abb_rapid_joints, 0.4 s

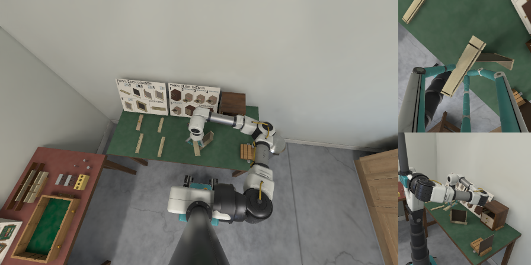R joints 74 19 -84 107 -104 95 -21, 374 57 201, 0 0 -100, 30 -96 0, 25, tips 0 -33 199, 5 10 196, -6 10 195. Torso joints 479. Base. Camera 37 2 1180, 39 5 -92, 12 -99 0
MoveAbsJ [74.1,19.0,-83.6,106.6,-104.4,95.2,-21.2], vmax, fine, tool0;
g_MoveTo 24.8;
Set_thumb [0.0,-32.6,199.1];
Set_index [5.4,10.3,195.6];
Set_middle [-6.2,10.3,195.2];
Set_torso [478.7];
Set_base [0.0,0.0,0.0];

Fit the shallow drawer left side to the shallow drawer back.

MoveAbsJ [77.4,20.6,-85.4,103.4,-100.5,93.5,-62.4], vmax, fine, tool0;
g_MoveTo 9.9;
Set_thumb [0.0,-9.0,193.0];
Set_index [4.1,-7.6,192.2];
Set_middle [-5.2,-4.6,192.2];
